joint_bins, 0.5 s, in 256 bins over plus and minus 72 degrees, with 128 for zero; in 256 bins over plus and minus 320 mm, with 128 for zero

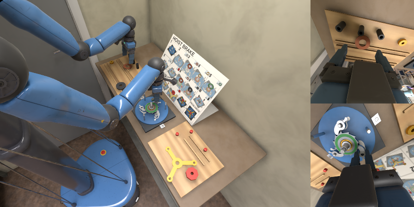R joints -24 18 81 0 -99 -131, 503 -28 69, -1 0 -100, 43 90 0, 20. L joints 15 22 77 -3 -109 -16, 508 344 85, -19 0 -98, 1 -100 0, 87. Torso joints 803. Base. Camera 210 -524 790, 30 52 -80, 86 -51 -1

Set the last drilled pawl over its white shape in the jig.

128 128 123 128 133 128 30 128 128 128 128 128 128 236 128 128 128 128
